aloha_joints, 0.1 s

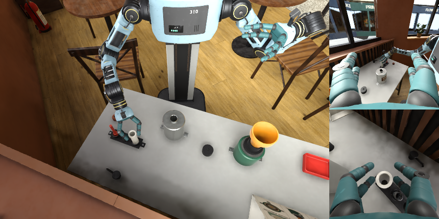R joints 6 40 -11 110 45 -56 86, 558 -247 126, 67 31 -67, 42 -91 0, 42, tips 19 -29 131, 19 29 131, -19 29 131, -19 -29 131. L joints 7 38 41 128 -55 86 -119, 353 242 467, 32 -94 -7, -95 -32 -1, 112, tips 19 66 131, 19 -66 131, -19 -66 131, -19 66 131. Torso joints 720. Base. Camera 921 -40 960, -51 -6 -86, -3 100 -5
[0.121, 0.662, 0.712, 2.237, -0.960, 1.497, -2.077, 1.00, 0.019, 0.066, 0.131, 0.019, -0.066, 0.131, -0.019, -0.066, 0.131, -0.019, 0.066, 0.131, 0.108, 0.692, -0.185, 1.916, 0.784, -0.984, 1.501, 0.37, 0.019, -0.029, 0.131, 0.019, 0.029, 0.131, -0.019, 0.029, 0.131, -0.019, -0.029, 0.131, 0.720, 0.000, 0.000, 0.000]

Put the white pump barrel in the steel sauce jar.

[0.121, 0.662, 0.712, 2.237, -0.960, 1.497, -2.077, 1.00, 0.019, 0.066, 0.131, 0.019, -0.066, 0.131, -0.019, -0.066, 0.131, -0.019, 0.066, 0.131, 0.109, 0.691, -0.185, 1.916, 0.784, -0.985, 1.501, 0.29, 0.019, -0.024, 0.131, 0.019, 0.025, 0.131, -0.019, 0.025, 0.131, -0.019, -0.024, 0.131, 0.720, 0.000, 0.000, 0.000]
